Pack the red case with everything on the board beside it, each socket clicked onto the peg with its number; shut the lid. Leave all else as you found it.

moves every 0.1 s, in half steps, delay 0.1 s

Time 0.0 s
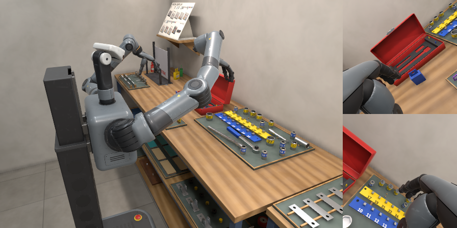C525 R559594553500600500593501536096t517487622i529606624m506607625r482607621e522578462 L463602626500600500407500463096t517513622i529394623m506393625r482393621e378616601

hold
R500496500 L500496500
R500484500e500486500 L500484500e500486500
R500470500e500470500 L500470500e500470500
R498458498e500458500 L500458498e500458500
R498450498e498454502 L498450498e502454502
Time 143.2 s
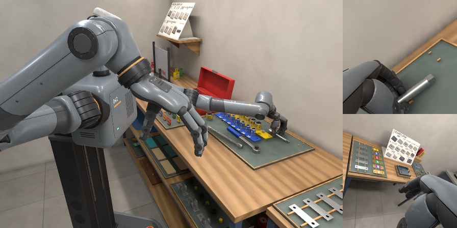C525 R497563357500600500597500475096t517487622i529606623m506607625r482607621e399560357 L630657518500600500408500461013t517466623i525436624m506438624r487460566e519612534

Lr500500497
Lt503476490m500515493r500500497
L500500498m500514494r500500497
L500496498r500500497
L500476496i499512496r500500497
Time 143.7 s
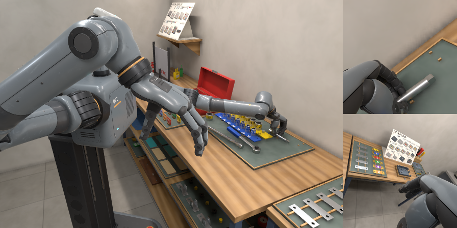C525 R497563357500600500597500475096t517487622i529606623m506607625r482607621e399560357 L630657519500600500408500461010t517465623i525438624m506439624r487460561e519612534

L500450496
L490420506r500499498e502486530
L474408526500500498500
L444434554502500496500
L420468576502500492500r500499499
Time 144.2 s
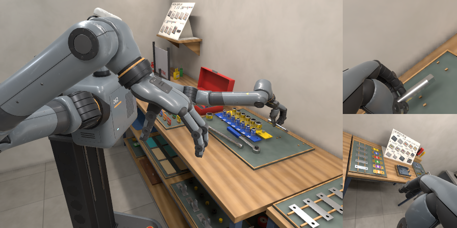C525 R497563356500600500597500475096t517487622i529606623m506607625r482607621e399560357 L626640521501600500408501461010t517465623i525438624m506439624r487459558e519611540

L408492586502500492500
L406500586502500494500
L406502586504500494500
L406502586504500494500e404526586
L406502588504500492500e398518580
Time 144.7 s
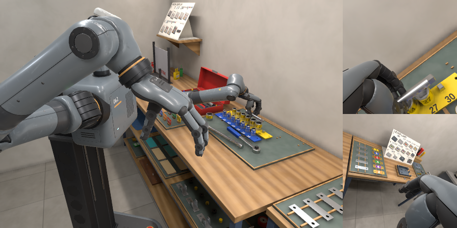C525 R497563357499600500597500475096t517487622i529606623m506607625r482607621e399560357 L602639543508600502408509462010t517465623i525438624m506439624r487458557e499624565

L410502590504500492500e394514570
L414502594502500494500e392508558
L418502598502500494500
L424502600504500494500
L428502604504500492500
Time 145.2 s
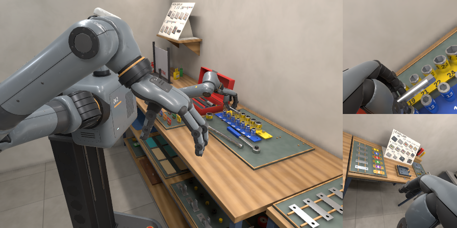C525 R497563357499600500597500475096t517487622i529606623m506607625r482607621e399560357 L579640569516599504409516462010t517465623i525438624m506439624r487458557e470628582

L436502606504500492500
L440502610504500494500
L446502612502500494500
L452502614502500492500e432486506
L456504616504500492500e444482506
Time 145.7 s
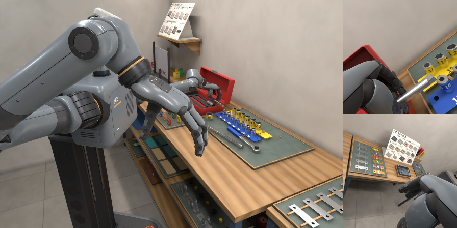C525 R497563357500600500597500475096t517487622i529606623m506607625r482607621e399560357 L562641601523597506410524463010t517465623i525438624m506439624r487458557e442626587

L462502618504500492500e458482506
L466502618504500492500e470482508
L470502618504500492500e480478512
L470502618502500492500
L470500618502500492500
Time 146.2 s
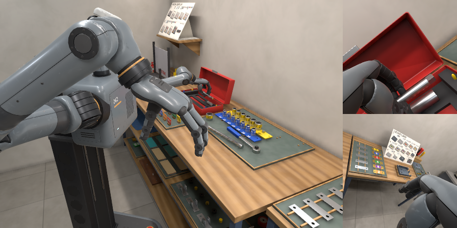C525 R497563357500600500597500475096t517487622i529606623m506607625r482607621e399560357 L553643631530595509412531464010t517465623i525438624m506439624r487458557e435622588

L470502616504500492500
L472506608504500492500
L478514580
L488520548502498498500
L494514522502498498500
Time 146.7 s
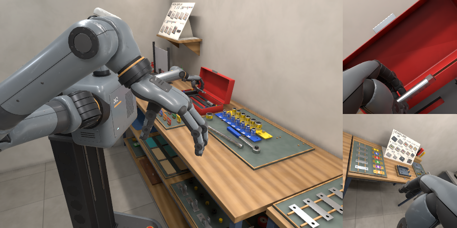C525 R497562357500600500597500475096t517487622i529606623m506607625r482607621e399560357 L546645658535593510414536465010t517465623i525438624m506439624r487458557e436615593

hold
hold
hold
hold
Le494480510
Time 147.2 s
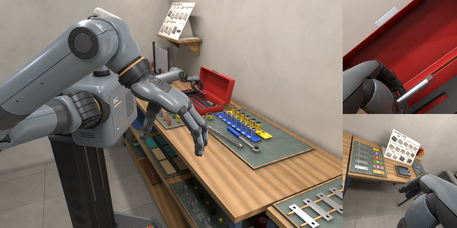C525 R497563357500600500597500475096t517487622i529606623m506607625r482607621e399560357 L546647659536593511414537464010t517465623i525438624m506439624r487458557e437616593

L502498498e488462518
Le490464516
hold
hold
L500500500
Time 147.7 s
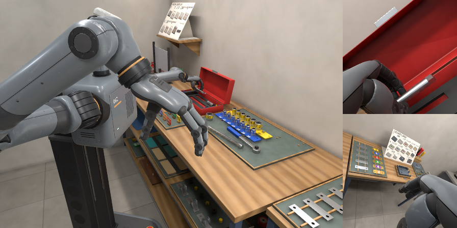C525 R497563357500600500597500475096t517487622i529606623m506607625r482607621e399560357 L546647659536593511414537464010t517465623i525438624m506439624r487458557e435610595

hold
hold
L496512500500502500500
L492528502
L494536502
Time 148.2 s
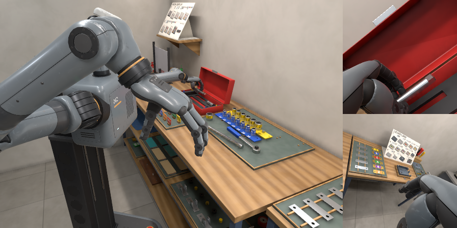C525 R497563357500600500597500475096t517487622i529606623m506607625r482607621e399560357 L545649659536593511414537465010t517465623i525438624m506439624r487458557e435610595

L498534500
L500520500t502476490i499511497m500514493r500499499
L500506500t501482493i499508498m500511495
L496500498t500494498i500503499m500504498r500500501
L494498496t500501500i500500499m500499500r500501501
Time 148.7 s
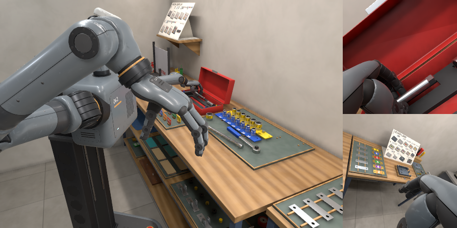C525 R497563357500600500597500475096t517487622i529606623m506607625r482607621e399560357 L545655659536593511414537465010t517466623i525438624m506439624r486457556e435613594

L494498498t500501500i500498500
L498494498t500501500i500498500m500498500
L498474500t500504500i500495500m500496500r500501501
L500452496i500496500r500501505
L508434470498500502500t500504500r500502506
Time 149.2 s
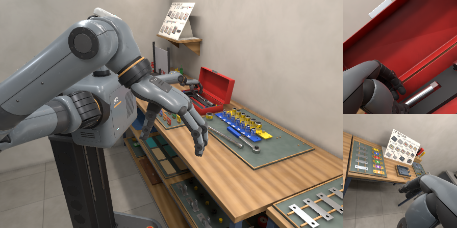C525 R497563357500600500597500475096t517487622i529606623m506607625r482607621e399560357 L544651659536593511414537465018t516469623i525435624m506436624r487459558e434612594

L516430438498500504500i500500501r500501506
L526454406498500506500t500502501r500500505
L532486384498500508500m500499500
L534504376496502510500
L534506374496502510500
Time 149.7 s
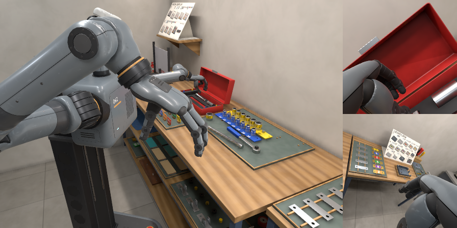C525 R497563357500600500597500475096t517487622i529606623m506607625r482607621e399560357 L551640633530595509412531465023t516473624i525434625m506434624r487459566e431613593

L534506374496500510500
L534504374496500508500e526516498
L534504376498502508500
L532506376498502510500
L534504376496500510500
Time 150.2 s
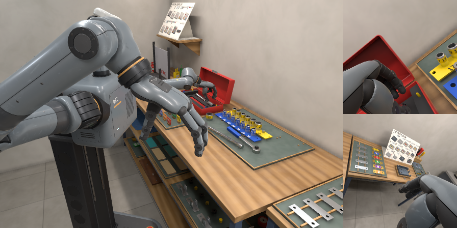C525 R497563357500600500597500475096t517487622i529606623m506607625r482607621e399560357 L559641603523597507410524465023t516473624i525434625m506433624r487459566e436617592

L534504376496500510500
L534504374496502508500
L532504374496502508500
L532504376496500510500e588500492
L534504376496500510500
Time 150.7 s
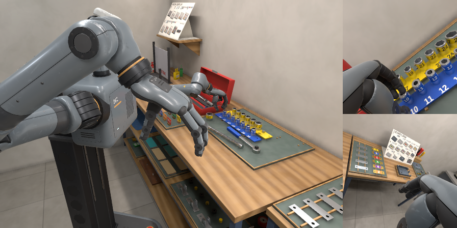C525 R497563357500600500597500475096t517487622i529606623m506607625r482607621e399560357 L568642568515599504408515464023t516473624i525434625m506433624r487459566e454620591

L534504376498500510500
L534504376498502508500
L534506376496502508500
L534504376494500510500
L532504378496500510500
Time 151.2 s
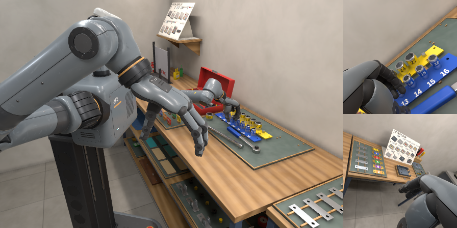C525 R497563357500600500597500475096t517487622i529606623m506607625r482607621e399560357 L577644534506600502407507464023t516473624i525434625m506433624r487459566e481622582

L530502384496502508500
L524502408496502506500
L516502436498500504500
L508500468
L502500490
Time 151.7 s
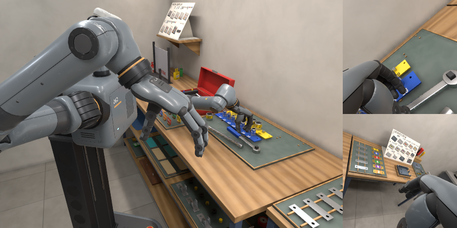C525 R497563356500600500597500475096t517487622i529606623m506607625r482607621e399560357 L584644509500600500407500464023t516473624i525434625m506433624r487459566e499625564

L500500500
hold
hold
hold
L500514502t500501500i500498500m500499500
L502530502
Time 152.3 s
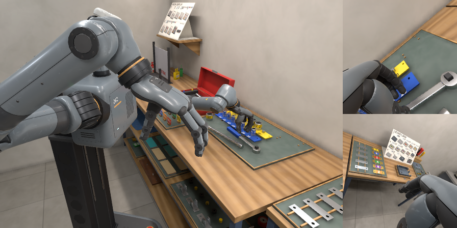C525 R497563357500600500597500475096t517487622i529606623m506607625r482607621e399560357 L584644509500600500407500464023t516473624i525434625m506433624r487459566e500625563

L502542502
L500546502
L500544502e490506506
L502536502
L500520502
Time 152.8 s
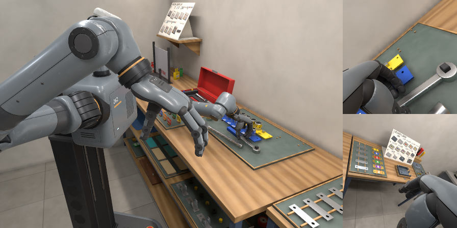C525 R497563357500600500597500475096t517487622i529606623m506607625r482607621e399560357 L584655510500600500407500464025t516474624i525432625m506432624r487459566e497627564

hold
Lm500499501
hold
hold
L500504500t501496500i500503500m500502501
L500500500498500504500t501494500i499505500m500505500
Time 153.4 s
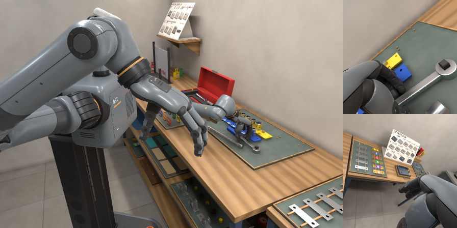C525 R496563357500600500597500475096t517487622i529606623m506607625r482607621e399560357 L584656510501600500407501464025t516474624i525432625m506432625r487459566e497628564

Lt500494500i499505500
Lt500495500i499506500m500506500
Lt500495500i499506500m500501500
L498498500t500499500i500501500
Lt502479492i499510496m500509495r500500499
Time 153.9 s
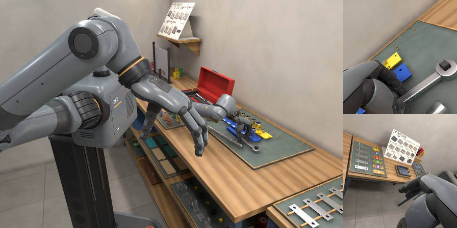C525 R497563357500600500597500475096t517487622i529606623m506607625r482607621e399560357 L584656510499600499407499464013t517468624i525438626m506437625r487459566e497628564

Lt505461480i498520491m500519490r500500497
Lt509451467i498527486m500525486
Lt509453469r500500497
L500498500t509453468i498528486m500525486r500500497
hold
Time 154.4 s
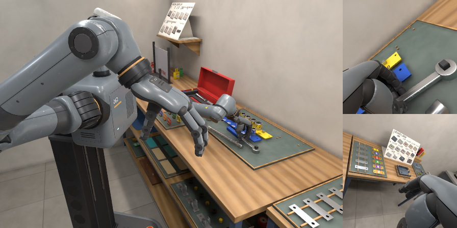C525 R497563357500600500597500475096t517487622i529606623m506607625r482607621e399560357 L584656510499600499407499464009t516464623i525439625m506438624r487459563e497628564

Lr500500497
hold
L500494500r500499497
L500472500502502500500
L500446506
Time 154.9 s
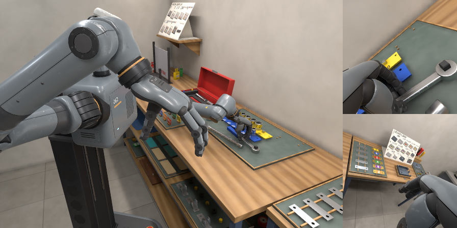C525 R497563357500600500597500475096t517487622i529606623m506607625r482607621e399560357 L584656510499600500407499464009t515464623i525439625m506438624r487459559e497628564

L492424528t511454469m500526485r500499498
L482416554
L472442586502500500500
L464476612e438482574
L462494622502500500500e422482576
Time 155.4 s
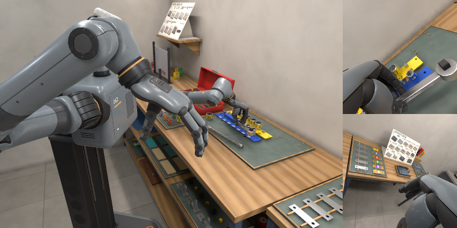C525 R497563356500600500597500475096t517487622i529606623m506607625r482607621e399560357 L580640524499600501406500465009t515464623i525439625m506438625r486458556e495623571

L462494622504500500500e418482568
L460496618e416484556
L460496618e416484546
L462494620504498502500
L462494622
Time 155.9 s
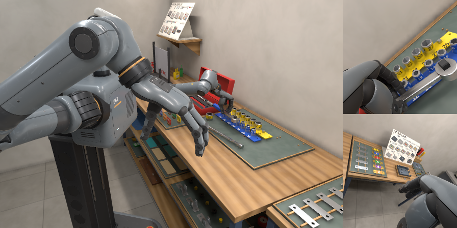C525 R497563357499600500597500475096t517487622i529606623m506607625r482607621e399560357 L569640557499600502407500464009t515464623i525439625m506438625r486458556e472619588

L462496620
L462496620504500500500
L462494620
L462494620t512454469m500527484e446492508
L462494620504498500500e454488506
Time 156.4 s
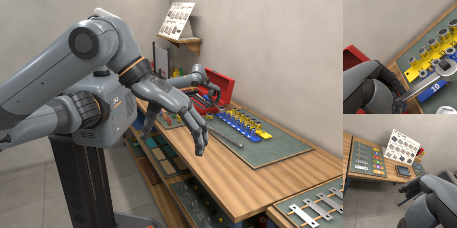C525 R497563357500600500597500475096t517487622i529606623m506607625r482607621e399560357 L559640590498600503407500464009t515464623i525439625m506438625r486458556e452618592

L462494620e462490504
L462494620
L462496618504500502500
L462502614
L466510604
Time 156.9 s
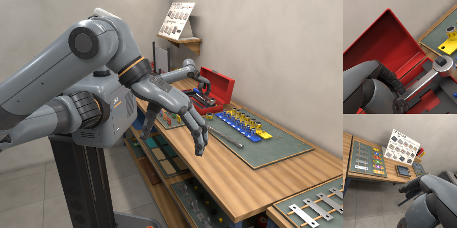C525 R497563357500600500597500475096t517487622i529606623m506607625r482607621e399560357 L547641626497600505407500464009t518464623i525439625m506439624r486458556e442616594

L476524572502498500500
L488534536
L496524512
hold
hold
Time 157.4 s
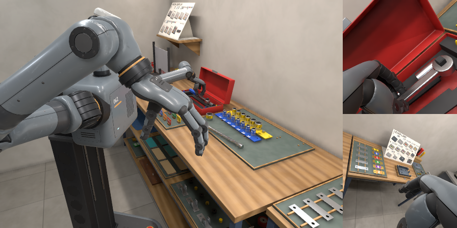C525 R497563357500600500597500475096t517487622i529606623m506607625r482607621e399560357 L544647637497600506407500463009t518464623i525439625m506439624r486458556e441616593

L498496496
L498498498502502500500
L500506498506506502500
L500516496510508504500
L500526496508506504500
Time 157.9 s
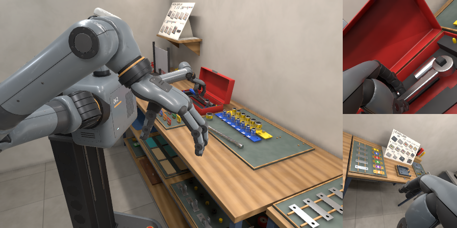C525 R497563357500600500597500475096t517487622i529606623m506607625r482607621e399560357 L544649637496600509406500466009t518464623i525439625m506439624r486458556e441617593

L500528496
L500516498
L500502498
L498496498
hold
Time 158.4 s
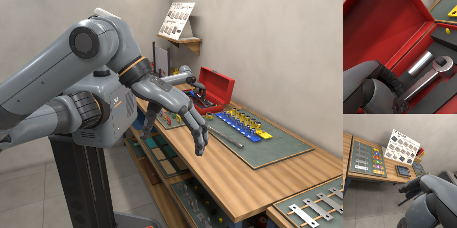C525 R497563357500600500597500475096t517487622i529606623m506607625r482607621e399560357 L544654636495599511405499468009t518464623i525439625m506439624r486458556e440618592

Lt508454470i498529486
hold
L500496500
hold
L500496502
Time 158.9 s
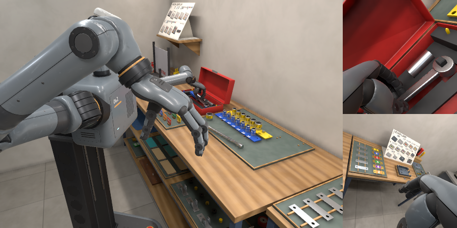C525 R497563357500600500597500475096t517487622i529606623m506607625r482607621e399560357 L544654636495599511405499467009t517464623i525439625m506439624r486458556e440618592

hold
L498500500500500498500
L498504500
L498506500500500500500
L500504500e500496502
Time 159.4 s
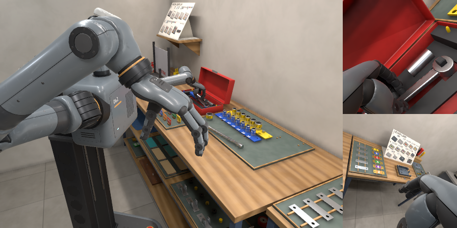C525 R497563357500600500597500475096t517487622i529606623m506607625r482607621e399560357 L544655637496599511405500468009t517464623i525439625m506439624r486458556e440619592

L500504498e498496502
L500502498
L500500500
hold
L498498500
hold
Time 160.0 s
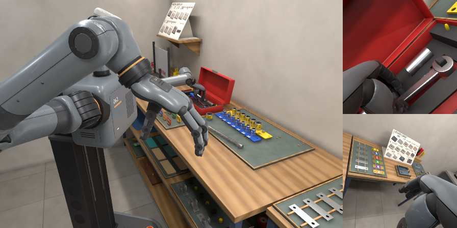C525 R497563357500600500597500475096t517487622i529606623m506607625r482607621e399560357 L544657637496599511405500468009t517464623i525439625m506439624r486458556e440618592

hold
hold
hold
L498500498t506463480i498523490m500520489
L498502498t502486495i499508497m500507497
Lt500501500i500499500m500499500
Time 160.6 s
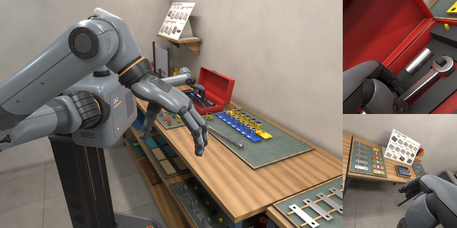C525 R497563357500600500597500475096t517487622i529606623m506607625r482607621e399560357 L544657637496599511405500468009t517464623i525439625m506439624r486458556e440618592

L500504500t500501500
L500504500t500501500i500498500m500498500
Lt500501499i500497500m500497500
L500500500t500502499i500496500m500497500
L500478500i500495500m500499500
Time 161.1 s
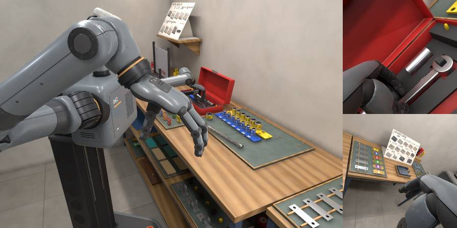C525 R497563356500600500597500475096t517487622i529606623m506607625r482607621e399560357 L544657636496599511405500468014t517468623i525437624m506437625r486458556e440618592

L500452496500502500500t500506500i501493500m500498500r500501502
L504432478500512500500i500497500m500497500r500501505
L506432458498526502500t500504501i500500501r500502507
L510454436498544502500i500502500r500502506
L512484422498560502500r500501505
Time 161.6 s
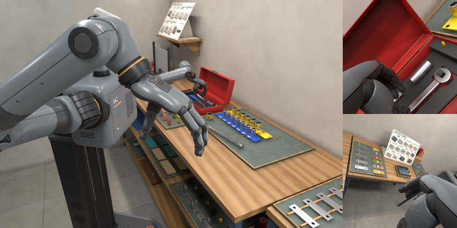C525 R497563357500600500597500475096t517487622i529606623m506607625r482607621e399560357 L544644632497599511403500477025t517474623i526431625m506433624r487459561e439614594

L514498414496566502500
L516502410496566502500r500499502
L516502406496566500500
L516504406496566500500r500500501
L516504402496566502500
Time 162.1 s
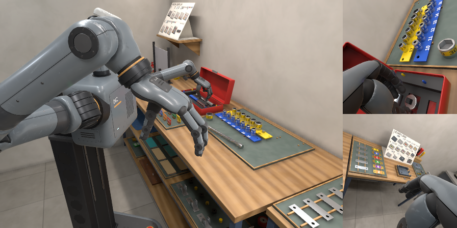C525 R497563357500600500597500475096t517487622i529606623m506607625r482607621e399560357 L548642609502600509406498534025t517474624i525433624m506432625r487460566e441613595

L518504398496566502500
L520504394496566502500
L520504390496566502500
L518504394496566502500
L518504402498564502500
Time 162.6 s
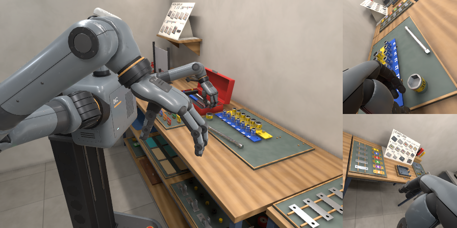C525 R497563357500600500597500475096t517487622i529606623m506607625r482607621e399560357 L553643581504600505443499582025t517474624i525433624m506432625r487460567e454611596

L518504412498564502500
L516502418500566502500
L516502420500564502500
L516502418500564504500
L516502414500564504500
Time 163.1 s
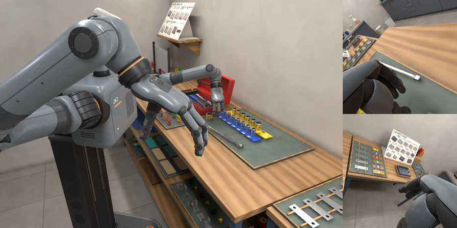C525 R497563357500600500597500475096t517487622i529606623m506607625r482607621e399560357 L558644554504600501508498600025t517474624i525432624m506432625r487460567e479609591

L516502412500564502500
L516502408498564502500e584484454
L516502408500564502500e586464452
L516502410500562502500e582462446
L514502412500560502500e576466440
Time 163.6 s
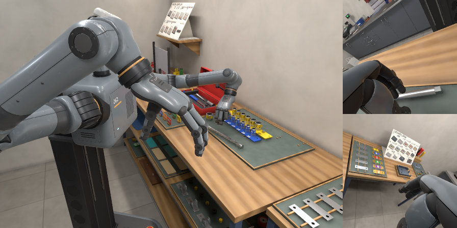C525 R497562357500600500597500475096t517487622i529606623m506607625r482607621e399560357 L563645530501600500564499577025t517474624i525432624m506432625r487460567e502603577

L512500430500548502500e560470446
L508500450500532502500e540480458
L504500476500516500500e520490478
L500500494
hold
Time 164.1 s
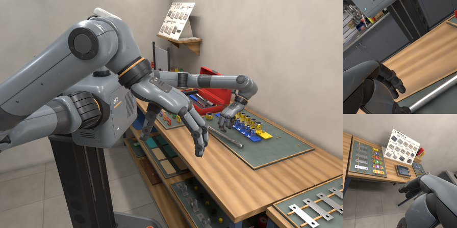C525 R497563356500600500597500475096t517487622i529606623m506607625r482607621e399560357 L565645516499600500585500553025t517474624i525432624m506432625r487460567e512599568

hold
L500526504498500500500e500492504
L500550506e498496504
L500558506
L500554502
